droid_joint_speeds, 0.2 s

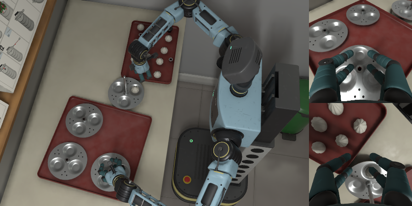R joints 98 48 -108 104 -86 81 109, 452 -204 827, -7 -5 -100, -60 80 0, 39, tips 19 -28 131, 19 27 131, -19 27 131, -19 -27 131. L joints 58 78 -78 104 -67 32 -136, 524 267 817, 48 -57 -67, -77 -64 0, 29, tips 19 22 131, 19 -23 131, -19 -23 131, -19 23 131. Torso joints 608. Base. Camera 305 699 2390, 4 -44 -90, -99 -14 3

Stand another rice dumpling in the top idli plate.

[-0.05, 0.55, -0.10, 0.11, -0.29, -0.06, -1.92, 0.65, 0.000, 0.000, 0.000, 0.000, 0.000, 0.000, 0.000, 0.000, 0.000, 0.000, 0.000, 0.000, 0.00, 0.00, 0.00, 0.00, 0.01, 0.00, -0.01, 0.74, 0.000, 0.000, 0.000, 0.000, 0.000, 0.000, 0.000, 0.000, 0.000, 0.000, 0.000, 0.000, 0.000, 0.000, 0.000, 0.00]
